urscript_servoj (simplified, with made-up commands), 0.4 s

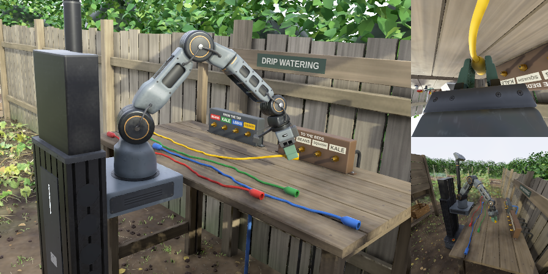R joints 27 31 100 -17 27 32, 536 -269 81, 29 -30 -91, 71 71 0, 24. Torso joints 451. Base. Camera -594 -1067 484, 65 72 -25, 75 -66 4
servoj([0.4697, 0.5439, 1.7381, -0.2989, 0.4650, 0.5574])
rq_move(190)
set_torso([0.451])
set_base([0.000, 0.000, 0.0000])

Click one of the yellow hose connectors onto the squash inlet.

servoj([0.4900, 0.5889, 1.6525, 0.0162, 0.4689, -0.0340])
rq_move(252)
set_base([0.000, 0.000, 0.0004])
